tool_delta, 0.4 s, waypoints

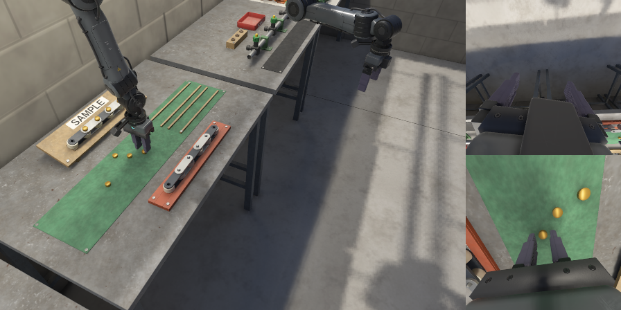R -311 841 876, 0 100 0, -91 0 42, 29. L 522 685 1080, 0 100 0, -65 0 -76, 94. Base. Camera 1726, 1 71 71, 100 -2 0

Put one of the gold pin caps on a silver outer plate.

R500499518500500501500 L500500500 B500500500
